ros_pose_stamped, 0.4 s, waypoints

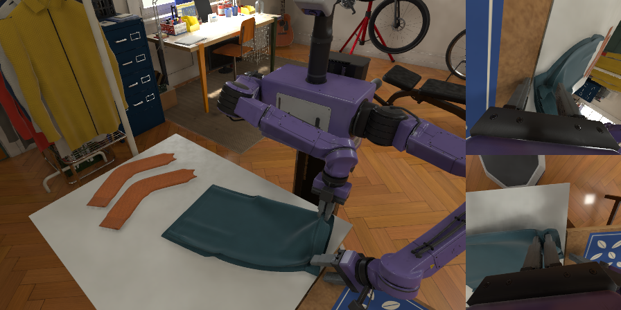R 303 200 887, 14 0 -99, -9 100 -1, 11. L 437 270 836, -1 -75 -66, 9 -66 75, 52. Base. Camera 904 400 1567, -58 -54 -60, -65 76 -5
right_pose: {position: {x: 0.3029, y: 0.2003, z: 0.8869}, orientation: {x: -0.044, y: 0.997, z: -0.002, w: 0.068}}
right_gripper: {position: 0.0105}
left_pose: {position: {x: 0.4373, y: 0.2703, z: 0.8355}, orientation: {x: 0.911, y: 0.040, z: -0.022, w: 0.410}}
left_gripper: {position: 0.0516}
base: {forward: 0.0000, left: 0.0000, turn_left: 0.000}

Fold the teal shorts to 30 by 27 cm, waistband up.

right_pose: {position: {x: 0.3021, y: 0.2000, z: 0.8949}, orientation: {x: -0.044, y: 0.997, z: -0.005, w: 0.068}}
right_gripper: {position: 0.0057}
left_pose: {position: {x: 0.4146, y: 0.2757, z: 0.8510}, orientation: {x: 0.904, y: 0.039, z: -0.025, w: 0.426}}
left_gripper: {position: 0.0759}
base: {forward: 0.0001, left: 0.0000, turn_left: 0.000}
